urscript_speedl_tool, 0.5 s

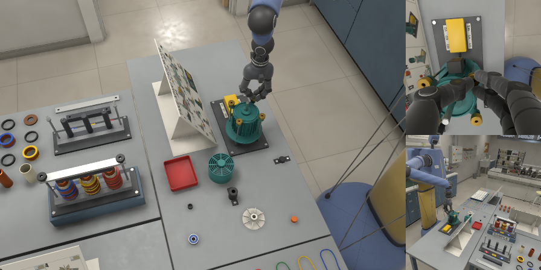R 201 1155 965, 0 100 0, 99 0 14, 0, tips 0 -10 176, 15 11 178, -15 9 178. Base. Camera 1357, 0 83 56, 100 0 0

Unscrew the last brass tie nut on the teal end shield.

speedl(in_tool([-0.001, 0.000, 0.000, 0.00, -0.02, -1.82]), a=5)
rq_move(255)
set_thumb([0.000, 0.000, 0.000])
set_index([0.000, 0.000, 0.000])
set_middle([0.000, 0.000, 0.000])
set_base([0.000, 0.000, 0.000])
